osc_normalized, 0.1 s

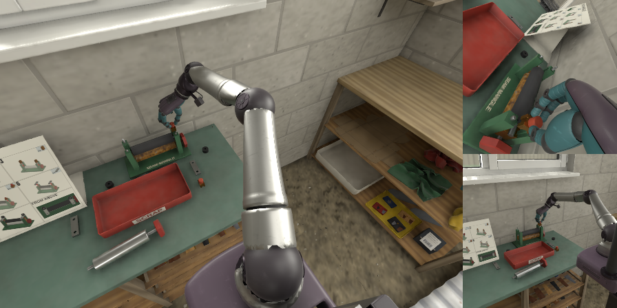R 721 11 172, 14 5 -99, 2 100 6, 12, tips 15 34 124, 24 61 124, 6 61 125, -9 40 59, -21 40 53. Base. Camera 11 117 803, 55 -30 -78, -47 -88 0

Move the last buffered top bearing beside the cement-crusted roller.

[-0.003, -0.054, -0.008, 0.000, -0.001, -0.064, 1.00, 0.003, 0.010, -0.003, 0.000, 0.000, 0.000, 0.001, -0.006, -0.003, 0.000, 0.000, 0.000, 0.000, 0.000, 0.000, 0.000, 0.000, 0.000]
